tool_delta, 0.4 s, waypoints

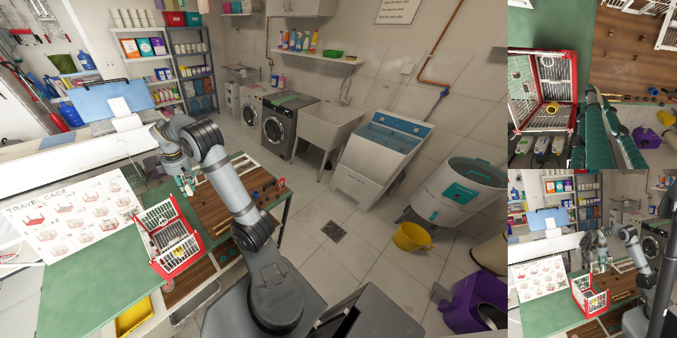R -305 585 517, 0 100 1, 5 -1 100, 35. Base. Camera 848, 0 66 75, 100 0 0

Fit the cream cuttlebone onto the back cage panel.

R583386476500499555465
